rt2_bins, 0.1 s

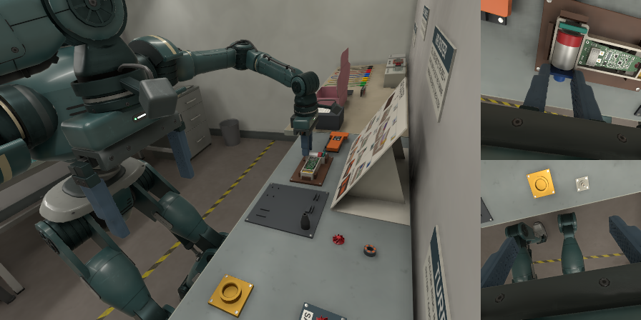R 385 -160 267, 0 0 -100, 0 -100 0, 110. L 417 393 46, -1 0 -100, 0 -100 0, 26. Base. Camera 633 -327 445, -49 73 -48, 87 47 -16

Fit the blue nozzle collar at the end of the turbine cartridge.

0 128 128 128 128 128 128 0 128 128 128 128 128 128 203 128 128 128
